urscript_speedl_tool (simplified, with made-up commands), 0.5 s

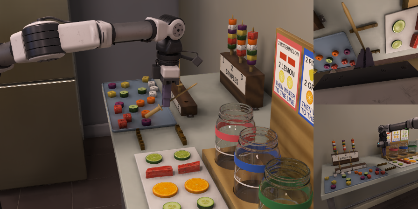R 8 523 1258, -8 100 -2, 17 -1 -98, 3. Base. Camera 643, -1 39 92, 100 4 0

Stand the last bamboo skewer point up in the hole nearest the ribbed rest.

speedl(in_tool([0.061, -0.118, -0.029, -0.01, 0.71, -0.01]), a=5)
rq_move(255)
set_base([0.000, 0.000, 0.000])
